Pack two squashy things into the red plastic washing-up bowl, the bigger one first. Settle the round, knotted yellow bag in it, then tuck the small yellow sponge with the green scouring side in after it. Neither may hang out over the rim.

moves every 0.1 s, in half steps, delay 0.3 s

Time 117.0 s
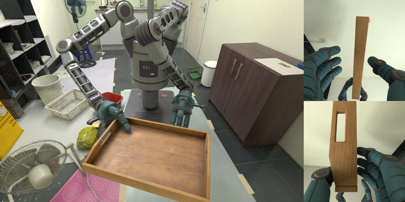C536 R477634379565495424500600493003t500485731i537516735m500516734r463516735e359591523 L535634391471500404500400500084t500558732i537445735m500445735r463445735e496543461

R544494536e516522507
R528494541490502494500e496492494 Lt500498500i500502500m500502500r500502500
R518496543e487476485 L500498500t500492500i500508500m500508500r500508500
R516498541t500517492i500483493m500487495r500487495e485468479 L498498498t500488500i500512500m500512500r500512500
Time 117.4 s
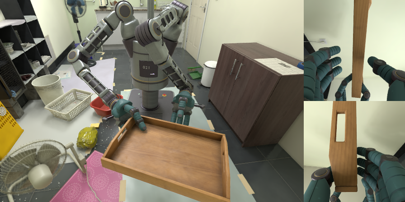C536 R493633384562494421498600491003t500485731i537516735m500516734r463516735e367606530 L535634391471500404500400500084t500558732i537445735m500445735r463445735e496543461

R514496535e489476485 L498496492t500488500i500512500m500512500r500512500
R513494527e496490494 L498496490t500495499i500503499m500502499r500503499
R507494516e498496496 L497496486t500499500i500502500m500501500r500502500
Re500498492 L495496482t500499500i500501500m500501500r500501500
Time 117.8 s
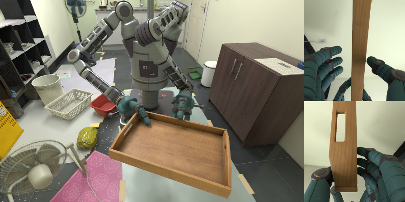C536 R496634393561493421498600490003t500485731i537516735m500516734r463516735e364603530 L534634390471500404500400500065t500548732i537455735m500455735r463455735e496543461

L495498480t500491498i500506499m500506499r500506499
L495496480t500499500i500501500m500501500r500501500
R504492500 L495496482t500498500i500502500m500501500r500502500
L495496484t500494499i500504500m500504500r500504500
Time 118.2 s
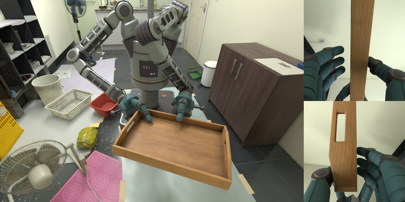C536 R497634395561493421498600490003t500485731i537516735m500516734r463516735e364602531 L533634386471500404500400500059t500545731i537458734m500458734r463458734e496542461

L497498488t500497501i500504500m500504500r500504500
L498496490t500492501i500509500m500509500r500508500
L498496494t500491501i500511500m500511500r500511500
Lt500489500i500511500m500511500r500511500
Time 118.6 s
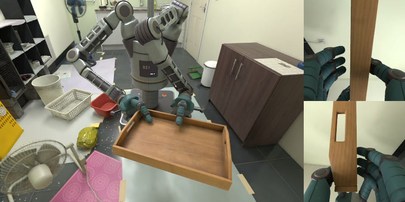C536 R497634395562493421499600490003t500485731i537516735m500516734r463516735e364602530 L532634382471500404500400500050t500540731i537462734m500461734r463462734e496542461

Lt500488500i500512500m500511500r500511500
Lt500495500i500504500m500504500r500504500
L502496502t500496500i500504500m500504500r500504500
Lt500495500i500505500m500504500r500504500
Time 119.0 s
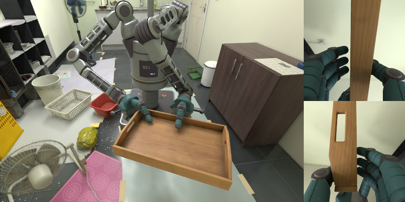C536 R497634395562493421499600490003t500485731i537516735m500516734r463516735e364602530 L531634381471500404500400500028t500530732i537474734m500473734r463474734e495541461

Li500505500
Li500505500m500504500r500504500
Lt500496500i500505500m500504500r500504500
Lt500496500i500505500m500504500r500504500
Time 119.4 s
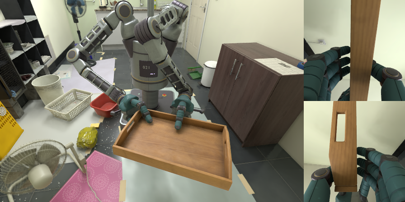C536 R497634395562493421499599490003t500485731i537516735m500516734r463516735e364602530 L531634381471500404500400500018t500524732i537480734m500478734r463479734e495541461

Lt500496500i500505500m500504500r500504500
Lt500496500i500505500m500504500r500504500
Lt500501500i500501500m500504500r500505500
Rt500516493 Lt500501500i500499500m500504500r500499500
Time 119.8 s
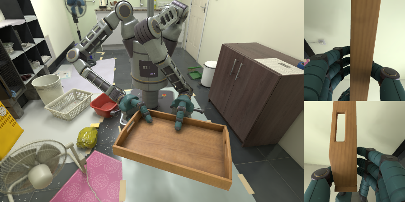C536 R497634395562493421499599490003t500485731i537516735m500516734r463516735e364602530 L531634381471500404500400500010t500520732i537485735m500482734r463482734e495541461

Lm500504501r500499500
Lt500497499i500502499m500501500r500502499
Lt500488496i500507498m500504498r500507498
Lt500481492i500511496m500508495r500511496
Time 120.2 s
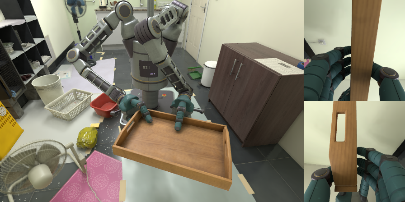C536 R497634395561493421499599490003t500485731i537516735m500516734r463516735e364603530 L531634381471500404500400500007t500521732i537485735m500486735r463483735e495541461

Lt500479491i500512496m500511495r500512496
hold
Lt500480491r500512496
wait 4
R502494500
L500496502
R502494500
hold
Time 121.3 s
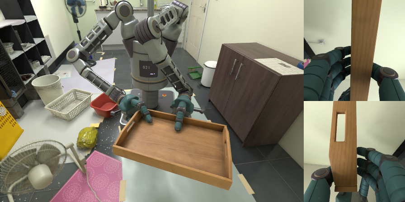C536 R497634395562493422499599490003t500485731i537516735m500516734r463516735e364602530 L531634381471500404500400500003t500518731i537488734m500487734r463486735e495541461

hold
R502496500500502502500t500509496i500490496m500493497r500492497
Rt500501500i500499500m500499500r500499500
Rt500499500i500501500m500501500r500502500
Rt500499500i500501500m500502500r500503500
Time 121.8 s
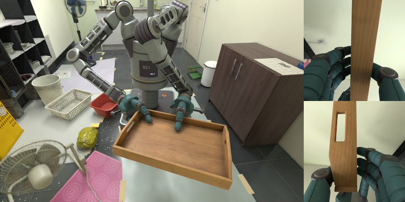C536 R497635395561494421498600491004t500484731i537516735m500516734r463515735e364603531 L531635381471500404500400500003t500518731i537488734m500486734r463486735e495541461

Rt500499499i500501499m500502500r500503500
Rt500498499i500501499m500502499r500503500
Rt500491500i500507499m500508500r500508500
Rt500483501i500512499m500513500r500512500
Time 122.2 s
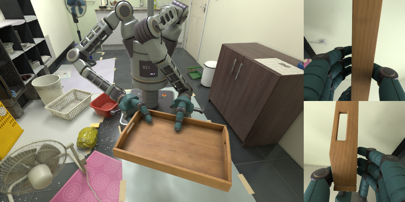C536 R497634395561494421498600491008t500482731i537519736m500518735r463517735e364603531 L531635381471501404500400499003t500518731i537487735m500486734r463486735e495541461

Rt500478501i500518499m500517501r500516500
Rt500479501i500518500m500518500r500518500
Rt500485500i500514500m500514500r500515500
R502496502
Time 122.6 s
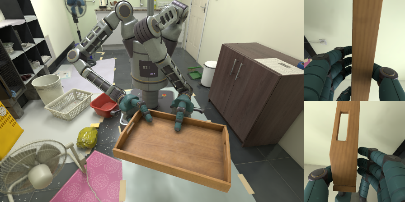C536 R497634395561493421498599490027t500472731i537527734m500527734r463526735e364603531 L531635381471502404499400498003t500518731i537487735m500486734r463486735e495540461

hold
Li500512495r500512495
hold
hold
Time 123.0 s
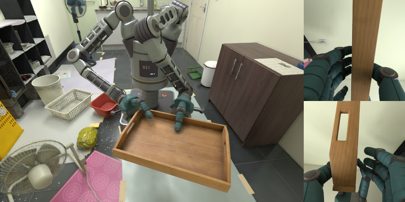C536 R497634395561493421498599490062t500454732i537544734m500544735r463544735e364603531 L531635381471502404499400498003t500518731i537487735m500486734r463485735e495540461

Rt500495500i500505500m500505500r500505500
R500494504t500489500i500511500m500511500r500511500
R498492506t500487500i500513500m500513500r500513500
R496488510502500500500
R493484512
R493482516502500500500
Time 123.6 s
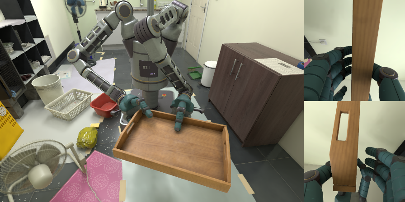C536 R497634395561493421498599490074t500448732i537550734m500550735r463550735e364603531 L531635381471502404499400498003t500518731i537487735m500486734r463485735e495540461

R489484521502500502500t500495500i500504500m500504500r500504500
R481484529502500502500t500490500i500509500m500509500r500509500
R468486540t500485500i500514500m500514500r500514500
R459490556t500487500i500513500m500513500r500513500
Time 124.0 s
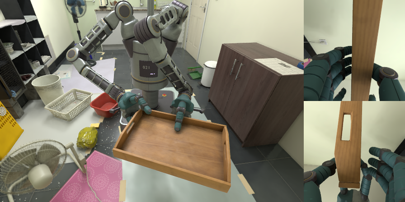C536 R495632397561495421498600492088t500441732i537557734m500557735r463557735e361602535 L531635381471502404499400498003t500518731i537487735m500486734r463485735e495540461

R448494572i500508500
R440496579500498500500
R434492579502498502500t500496500i500503500m500503500r500503500
R429488569506498504500t500492500i500508500m500508500r500508500
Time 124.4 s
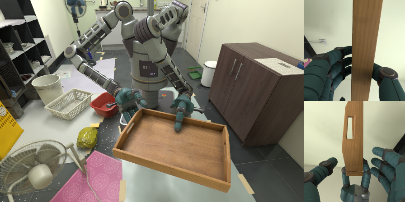C536 R486631409560497420497600493117t500426732i537572734m500572735r463572735e353596545 L531635381471502404499400498003t500518731i537487735m500486734r463485735e495540461

R425482554512496509500t500487500i500513500m500513500r500513500e443410551
R422476538519494513500t500486500i500513500m500513500r500513500 L502494502
R425472524523496515500i500509500e449374526
R433470517521496515500e459374514 Lt500482492r500513495
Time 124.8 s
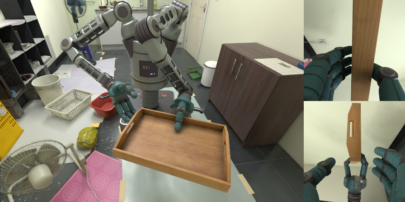C536 R470629424560504420493600500132t500419732i537579735m500579735r463579735e341582560 L531635381471502404499400498003t500518731i537487735m500486734r463485735e495540461

R439472515521496515500e470368499
R439472511521496515500e476358491
R437470511521496515500e487354489
R437470511521496515500e496366496
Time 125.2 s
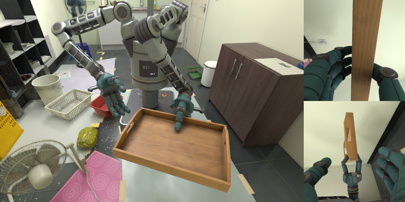C536 R455625429561524424482597517149t500410732i537587735m500587735r463587735e332553563 L531635381471502404499400498003t500518731i537487735m500486734r463485735e495540461

R441472509519498515500e502390504
R454478508515498513500e504424508
R476486505508498506500e502466506
Re500494500
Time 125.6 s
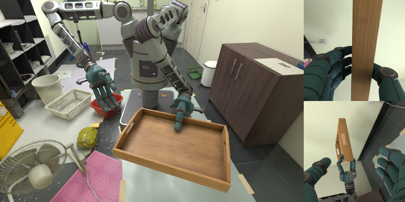C536 R443621431559541430473591531149t500410732i537587735m500587735r463587735e330523563 L531635381471502404499400498003t500518731i537487735m500486734r463485735e495540461

Li500513494
hold
R502496500t500499500i500502500m500502500r500502500
Rt500486499i500513498m500514498r500514498
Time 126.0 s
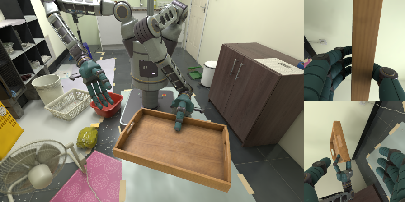C536 R438620432558547434468588535150t500410732i537587735m500587735r463587735e331518564 L531635381471502404499400498003t500518731i537487735m500486734r463485735e495540461

Rt500466493i500532493m500532493r500533493
Rt500450483i500545488m500545488r500548486
Rt500454479i500538487m500537487r500536487
Rt500469483i500531486m500531486r500531485
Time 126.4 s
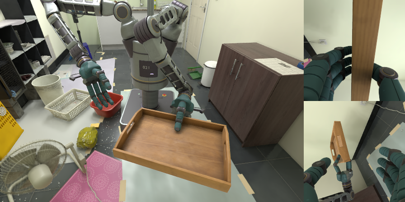C536 R438620432558547433469588535162t500404732i537594734m500594734r463594734e331518564 L531635381471502404499400498003t500518731i537487734m500486734r463485735e495540461

Ri500518490m500519490
Rt500491494
hold
Ri500502499m500501499
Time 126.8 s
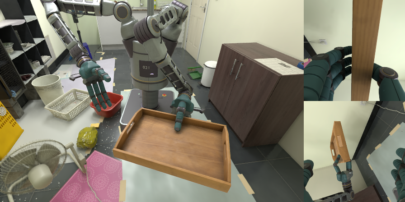C536 R438620432558547433469588535202t500359715i537641719m500640719r463641719e331518564 L531635381471502404499400498003t500518731i537487734m500486734r463485735e495540461

Rt500499498
R500496504t500505505i500496502m500496502r500496502 L504494502
R494496506502498502500t500511510i500489506m500490505r500490506 L514492503496498502500
R484496509504496504500t500512511i500487508m500487508r500487509 L528488505496496502500
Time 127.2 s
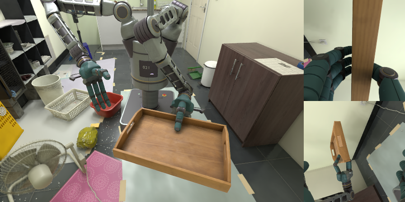C536 R438620432558547433469588535202t500351709i537648715m500648715r463647715e331518563 L531635381471502404499400498003t500518731i537487734m500486734r463485735e495540461

R469498515508492510500t500514511i500488508m500489507r500489508e492536548 L552482511494490502500
R455500520509488514500t500506505m500492506r500492506e491546560 L571478513494486502500
R441500525511484517500t500505504i500494505m500494505r500494504e493544560 L591476516494482502500
R435500529511482517500t500501500i500499500m500499500r500497501e498534544 L599470517494480502500
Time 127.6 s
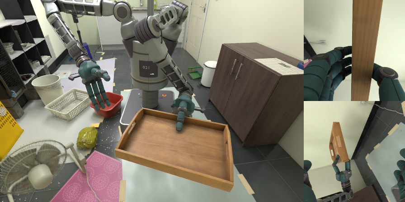C536 R434620434558551437464586537202t500362719i537636722m500636722r463635723e330520569 L537634382475502403500400498003t500518731i537487734m500486734r463485735e497540460

R432500531513480517500t500506503i500496502m500497501r500495502e499512528 L605470517494478502500
R432502531513480519500t500503502m500497502r500499501e500498510 L605470517494478502500e518514493
R435502529513482519500t500503502r500498501e502486498 L605474517494478500500e514518497
R433504529513482519500t500508504i500495503m500494503r500496502e503476488 L603472517494478500500
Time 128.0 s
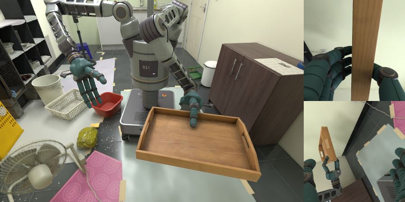C536 R420622440557564449449576539202t500366723i537631725m500632725r463629726e329524579 L558629385489501401500400499003t500518731i537487734m500486734r463485735e505537456

R435502529515480519500t500513506i500493504m500492504r500492504e503470478 L607470517494476502500
R435504529515480521500t500499500i500502499m500499500r500501500 L607472517494478502500
R435504529515482521500t500499500i500502499m500500501r500501500 L605470517494478500500
R434506531515482521500t500492497i500505498m500505498r500505498 L605472519494476500500
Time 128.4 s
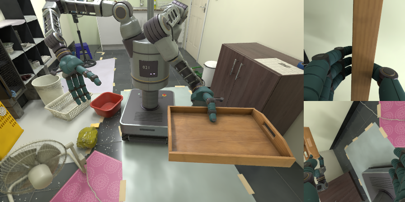C536 R407623446554575462436566538202t500371726i537627728m500627728r463627728e330519579 L578625388502501400500400499003t500518731i537487734m500486734r463485735e511537454

R438508533513482521500e503480476 L603470521494478500500e551488488
R442512537511484521500i500501500e507464476 L603468525494478500500e555488489
R448516544509486520500r500501499e509456482 L601464531494480500500e551488490
R450518548507488522500t500499499e508462494 L596462537496482500500e549488490
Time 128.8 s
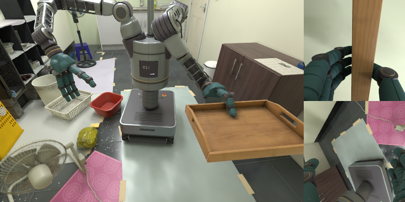C536 R390626454546586478421551534202t500370726i537629727m500628728r463628728e331513576 L604619392519501402500400499003t500518731i537487734m500486734r463485735e521533452

R451522552507490522500e504484496 L592460545496482498500e548488492
R453524554507490520500e506470502 L592458549496482498500e548488496
R455524554505490520500 L590458548494484500500e548486494
R455524554505490520500 L592458549494484500500e550490496
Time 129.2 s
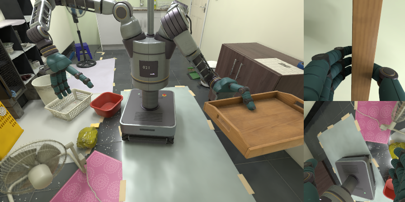C536 R380630462536592486413539529202t500368725i537629727m500629727r463628727e332506577 L622614398530500405500400500003t500518731i537487734m500486734r463485735e531529450

R455522552505492520500 L592458551494484498500e550488496
R455526554505492518500e506484496 L592460553494484498500e552492499
R453524552505490520500e504490496 L587468556496484498500e554498499
R453524554505490520500e508480502 L587476562496482498500e554504501
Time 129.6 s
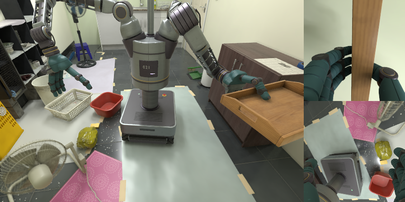C536 R369636474524597491406525523202t500368724i537629727m500629727r463629727e334499580 L642606409541501409501400500003t500518731i537487734m500486734r463485735e541525449

R455524554505490520500 L585484568494482498500e556510501
R453524554505490518500 L583490572494482498500e560518503
R455524554505492518500 L581492574496482498500e562516505
R453526552505492520500 L579494574496482498500
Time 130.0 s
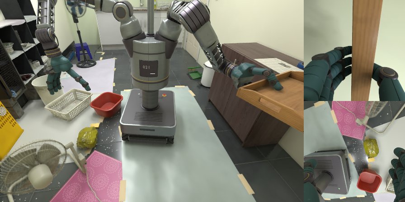C536 R357643486509599496402510516202t500368724i537629727m500629727r463629727e335495582 L663601423552501415501400499003t500518731i537487734m500486734r463485735e552524449

R460532548505490518500 L578494576496482498500
R466538542505490514500 L578496578496482498500
R472548535506492508500e488532495 L576494580496482496500e564520511
R481550527504494506500e486542493 L564494575496484496500e558516511
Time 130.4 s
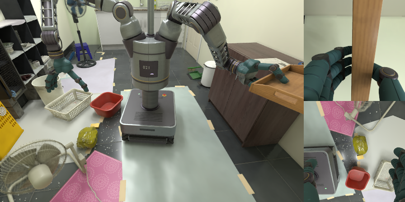C536 R347649497497600499400497509202t500368724i537629727m500629727r463629727e336492583 L681600439562501422501400500003t500518731i537487734m500486734r463485735e565526450

R489532515 L536492546t500483493m500512495r500514494
R498510506 L511494515
hold
R502496500502500500500
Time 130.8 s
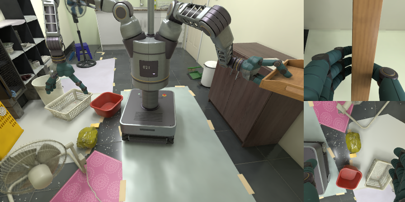C536 R343659503492600502400492504202t500368724i537629727m500629727r463629727e334498583 L694600453569500428500400500003t500518731i537487734m500486734r463485735e576529452

hold
L500494502494498496500
hold
hold
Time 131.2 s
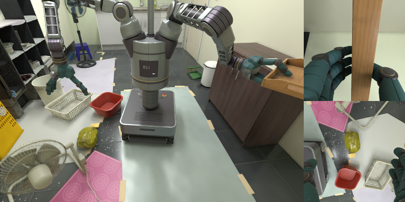C536 R343659503492600502400492504202t500368724i537629727m500629727r463629727e334498582 L694600453570500428500400500003t500518731i537487734m500486734r463486734e576529452

hold
hold
R500498502
hold
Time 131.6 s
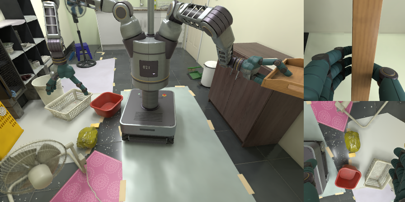C536 R343659503492600502400492504202t500368724i537629727m500629727r463629727e334498583 L694600453570499429500400501003t500518731i537487734m500486734r463486734e576529452

hold
R498502502 L504494506496500496500
R496530508502496500500 L524494539496494496500
R493558514502494498500e487556489 L548494574496488496500
R491574516504494498500e482570493 L559494595496484498500
R489574517504494498500e484568493 L559494595496484498500
R491574518504492500500e489564485 L557494595496484498500
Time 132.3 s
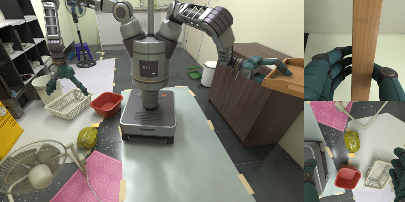C536 R342663504492600503400492502202t500368724i537629727m500629727r463629727e333503581 L697600458573499431499400501003t500518731i537487734m500486734r463486734e581531454

R491574516504492500500e491562488 L555496595496484498500
R491572516504494500500e493562486 L551494599498482498500
R489570515502494500500e495560488 L545490600498482496500
R491574518502494500500e497564488 L537494602498482496500
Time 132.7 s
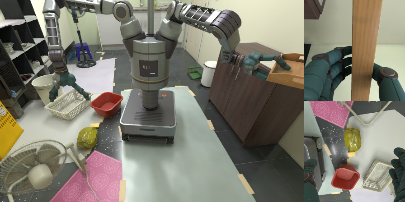C536 R340680507494600507400495496202t500368724i537629727m500629727r463629727e330518579 L710600478579499439500400501003t500518731i537487734m500486734r463486734e594535458

R491574520504492500500e499562488 L529494604496482498500e547506522
R491572516504492500500e499564488 L523494607496480498500e545506524
R489570513504494500500 L521490609496482496500e547510526
R491574518504494500500 L519500609498482496500e547518528
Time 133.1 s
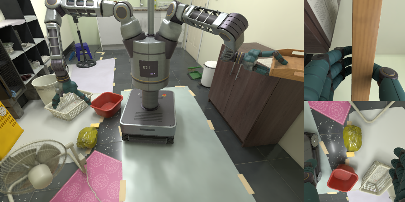C536 R338698511496599510401497490202t500368724i537629727m500629727r463629727e329531577 L720601503587500451500400501003t500518731i537487734m500486734r463486734e605538464

R489572517502494502500 L519494609498482496500e547518530
R491570518502494502500 L517496609498482498500e546516532
R491566514502494500500 L513492609498482496500e546514534
R492554510502494500500 L509492609498484496500e544518534
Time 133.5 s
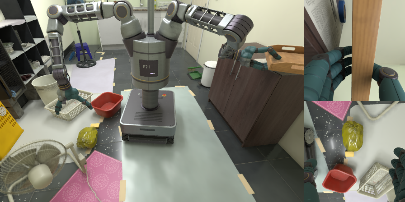C536 R335714514497599514401499485202t500368724i537629727m500629727r463629727e330544574 L725600526593499462500400501003t500518731i537487734m500486734r463486734e615541470

R493544512502494502500 L505496608498484496500e544520536
R498522508 L503496610498482496500e542520538
L503494610498482496500e542516540
R498496500 L503494610498482496500e542516542
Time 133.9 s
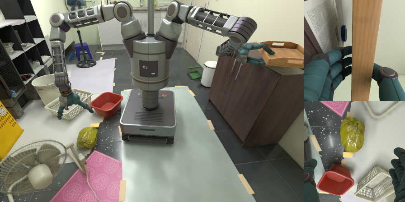C536 R334726516497599516402500481202t500368724i537629727m500629727r463629727e331555571 L727600546596500472500400501003t500518731i537487734m500486734r463486734e625544478

L501494610498484496500e544518546
L493496608498484496500e540518544
L483496605498484496500e536518542
L469500601500484498500e532522544
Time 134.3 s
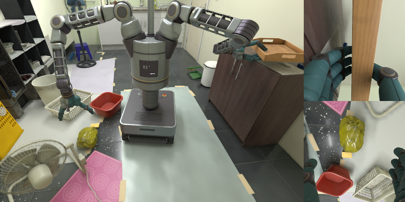C536 R333728517496599516402499480202t500368724i537629727m500629727r463629727e331555571 L727600570599500484500400502003t500518731i537487734m500486734r463486734e635548488

L455502596500484498500e528526543
L445502593498484498500e526528543
L440506591498486498500e526536547
L438506589498486498500e525538553
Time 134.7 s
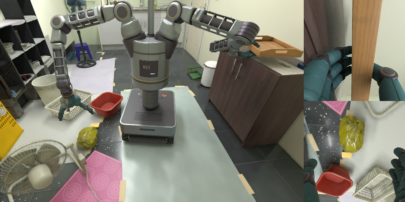C536 R333728517496599516402499480202t500368724i537629727m500629727r463629727e331555571 L723601592600501495501400501003t500518731i537487734m500486734r463486734e642553498

L438504589498486496500
L440506587498486496500e500574538
L442506581500488498500e471612519
L451504568500490498500e456618508
